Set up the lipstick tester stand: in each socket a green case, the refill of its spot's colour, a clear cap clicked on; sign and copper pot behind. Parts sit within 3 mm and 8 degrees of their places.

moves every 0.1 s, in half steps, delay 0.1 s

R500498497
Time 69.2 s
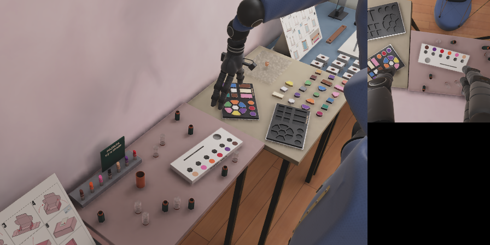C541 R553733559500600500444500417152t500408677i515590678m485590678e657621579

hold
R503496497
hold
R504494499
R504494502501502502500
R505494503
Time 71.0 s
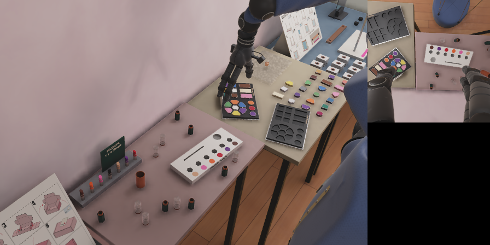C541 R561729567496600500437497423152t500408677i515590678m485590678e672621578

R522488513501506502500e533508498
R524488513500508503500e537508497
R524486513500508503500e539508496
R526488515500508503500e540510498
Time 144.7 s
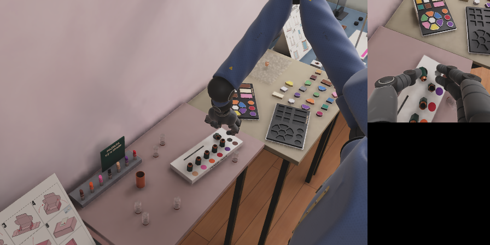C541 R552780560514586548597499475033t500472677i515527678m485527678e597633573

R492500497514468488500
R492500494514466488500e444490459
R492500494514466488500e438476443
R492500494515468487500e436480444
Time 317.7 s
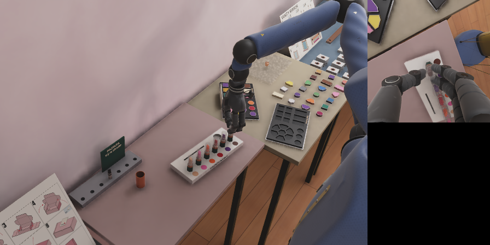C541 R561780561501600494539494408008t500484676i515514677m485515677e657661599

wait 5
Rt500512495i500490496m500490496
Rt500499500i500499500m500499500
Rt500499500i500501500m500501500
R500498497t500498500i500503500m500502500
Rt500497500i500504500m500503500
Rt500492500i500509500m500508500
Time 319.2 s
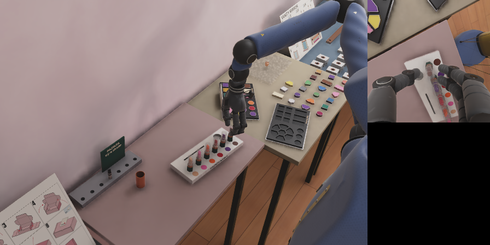C541 R561780561501600494539494408047t500467676i515536678m485537678e657661599

R500486497i500497500m500497500
R500470497m500495500
R487460488501504502500
R463460471501506502500
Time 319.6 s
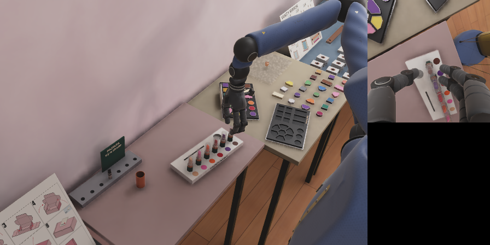C541 R560776561501600494538494408046t500466676i515534678m485534678e658660599

R437468454500508500500e428472490
R417482442499512498500e406470488
R409494436500514500500e392476484
R407496434500516500500e394484483
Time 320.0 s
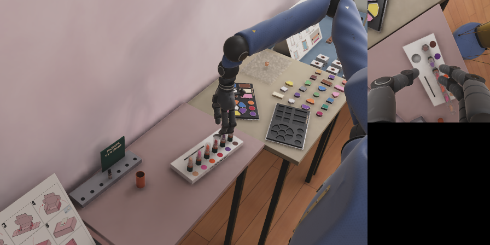C541 R544772550501600494530494405045t500466676i515534678m485534678e638653595

R410494435501516502500e397490480
R410496435501518502500e398494476
R407496434500518503500e400496472
R407496434498518501500e400500469
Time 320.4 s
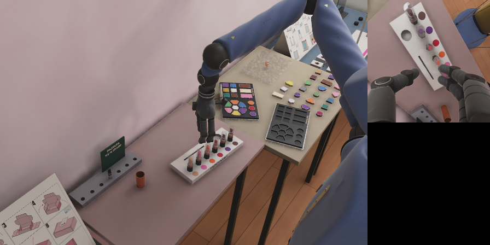C541 R527771538500600495519495402045t500466676i515534677m485534678e621650591

R407494437500518503500e402502465
R409496436501518502500e404506464
R409496436501518502500e407502459
R409496436501518502500
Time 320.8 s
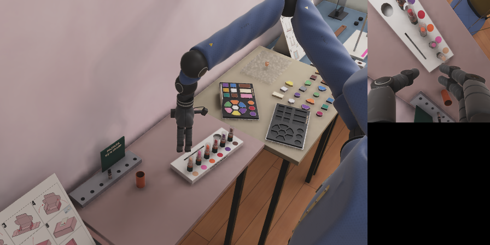C541 R507771525500600495506496400045t500466676i515534677m485534678e599649583

R409496433500518503500
R409496433500516503500
R409502436501516502500e412512446
R410508437501516502500e413514441
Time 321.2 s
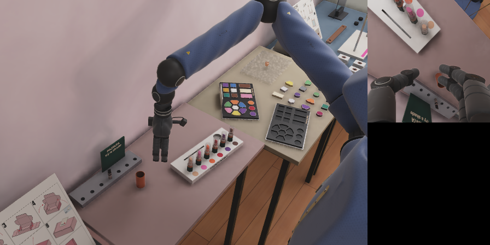C541 R485771510499600496492496400045t500466676i515534677m485534678e574651569

R421520444501514502500e425522449
R441534456500510503500e440532464
R464536473500506503500
R484530487
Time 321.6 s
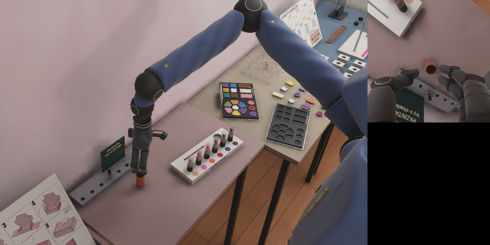C541 R472777501498600496485496401045t500466676i515534677m485534678e561655560

R496522495500502500500
R500512497
R500506497
hold
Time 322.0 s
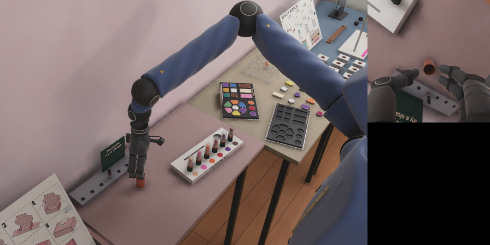C541 R471781500498600496484496401045t500466676i515534677m485534678e559657560

hold
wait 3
R500512497
R500526497501500502500
R500534497
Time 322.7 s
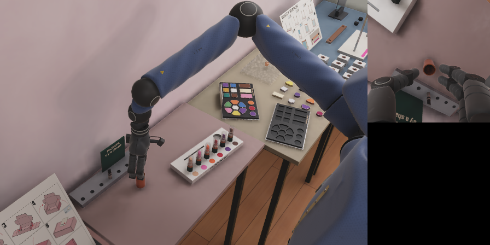C541 R471783500498600496484496401045t500466676i515534677m485534678e559660560

R500530497
R500522497
R500514497
R500506497
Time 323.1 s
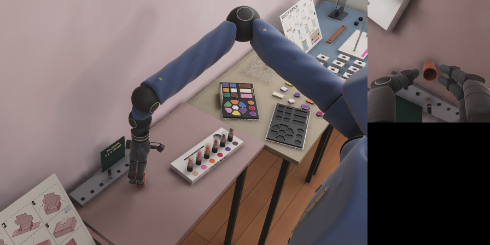C541 R471789500498600497484496401045t500466676i515534677m485534678e558663560

hold
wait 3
Rt500503500i500497500m500496500
Rt500504500i500496500
Rm500496500
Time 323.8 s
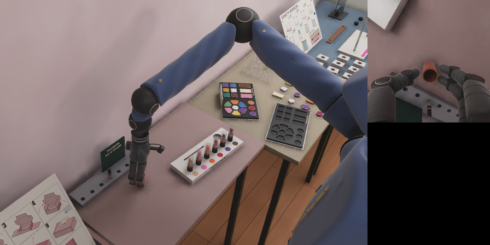C541 R471790500498600497484496401041t500468676i515532677m485531678e557664560

Rt500504501i500496501m500496501
Rt500504501i500496501m500496501
Rt500504500i500496500m500495500
Rt500505500i500495500m500494500
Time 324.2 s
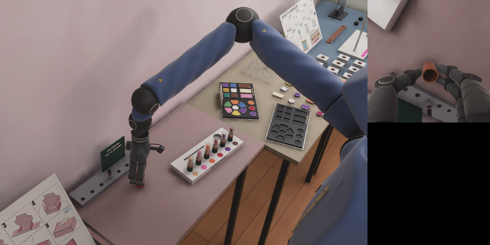C541 R471790500498600497484496401033t500472677i515528678m485527679e557663560

Rt500505500i500495500m500494500
Rt500501500i500495500m500494500
Rt500503499i500498499m500497499
Rt500509497i500495498m500494498
Rt500515495i500492497m500491496
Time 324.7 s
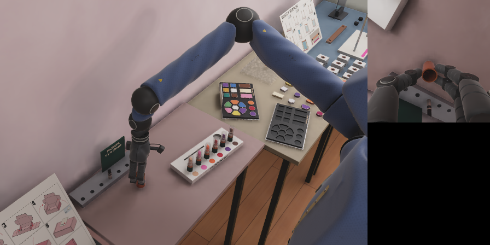C541 R471790500498600497484496401027t500474677i515524678m485523679e557663560

R502494499t500515495i500491497m500490496
R504478499500502500500t500515495i500489497m500489496
R511462504500504500500e515480505
R534460524500508500500t500514495e538476526
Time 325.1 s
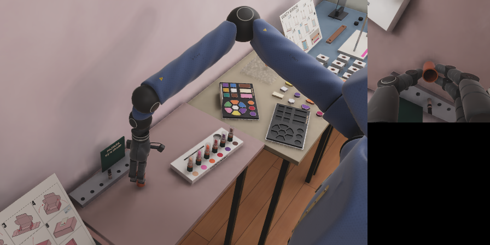C541 R472786501497600497482496402025t500476677i515524678m485523678e559661561

R560468546500512500500e561482547
R577476563500514500500e579490562
R583484566500516500500e583498563
R583486566499518498500e586500561
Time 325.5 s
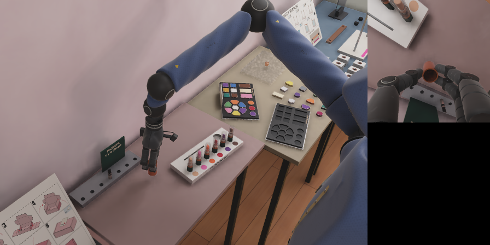C541 R486781513496600497473496404025t500476677i515524678m485523678e575658573

R581488565499520498500e588500557
R581488565502520499500
R584488565502520499500
R584488565500522497500e596506547
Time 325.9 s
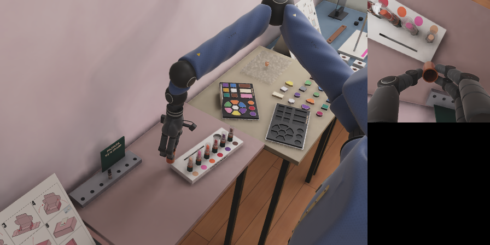C541 R501779525496600497461496408025t500476677i515524678m485523678e589657582

R583488566499522498500e600504543
R583486566502522499500e599504539
R584488565502520499500e601508535
R583488566502520499500e603510531
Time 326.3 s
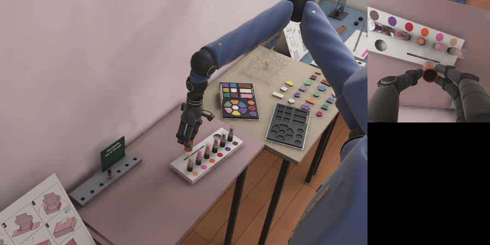C541 R519777540496600498447496416025t500476677i515524678m485523678e611658591

R583488566500520497500e607512530
R583486566500520497500e606514525
R581490565502518499500e605518521
R575500557500516500500e598524516
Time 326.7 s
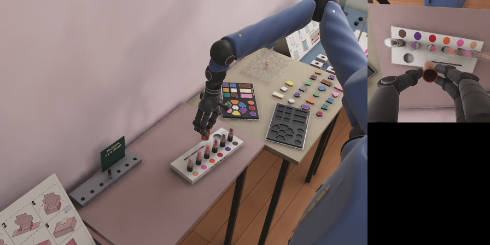C541 R538775557495600498434496425025t500476677i515524678m485523678e639661598

R566510549502512499500e578526512
R544518533500508497500e549524508
R521522516502506499500
R507520505
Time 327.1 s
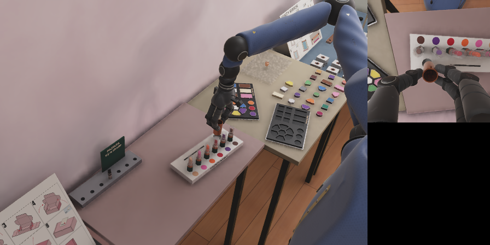C541 R548779565495600498429495430025t500476677i515524678m485523678e651665600

R502514499
hold
hold
hold
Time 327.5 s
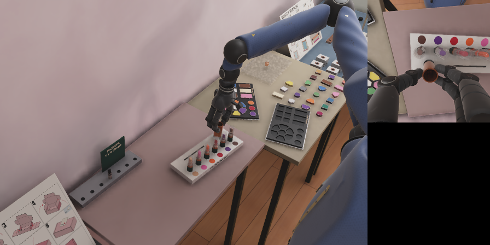C541 R548781565496600499429496430025t500476677i515524678m485523678e650666601

hold
R500498497
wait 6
R502496496
hold
R500496497
hold
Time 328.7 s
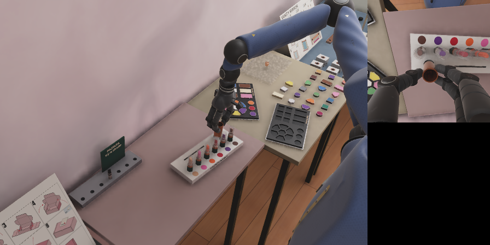C541 R548781565496600499429496430025t500476677i515524678m485523678e650666601

hold
R500502497499500498500
R502506496497500497500
R502508496
R500508497
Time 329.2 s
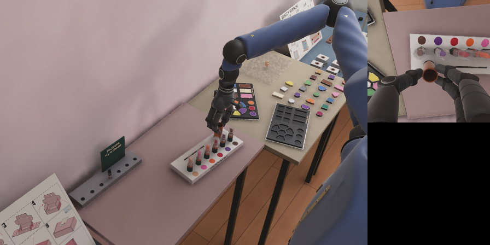C541 R549782565497600498429496430025t500476677i515524678m485523678e649667601

R500508497
R500508497
R500508497
R500508497
